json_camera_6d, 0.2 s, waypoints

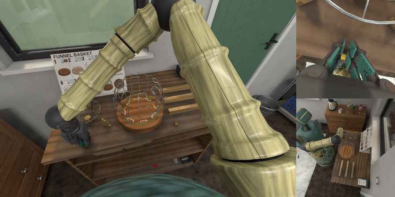R -303 206 608, -3 63 78, 98 -14 15, 14. Base. Head -9 44. Camera 1458, 0 -71 -70
{"arm": {"position": [-0.303, 0.206, 0.608], "rotation": [-0.199, -0.767, 0.610, 0.980, -0.136, 0.148], "gripper": 0.014}, "base": [0.000, 0.000, 0.000], "head": [-0.159, 0.774]}

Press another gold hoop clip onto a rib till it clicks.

{"arm": {"position": [-0.303, 0.200, 0.602], "rotation": [-0.199, -0.767, 0.610, 0.980, -0.136, 0.148], "gripper": 0.000}, "base": [0.000, 0.000, 0.000], "head": [-0.159, 0.774]}
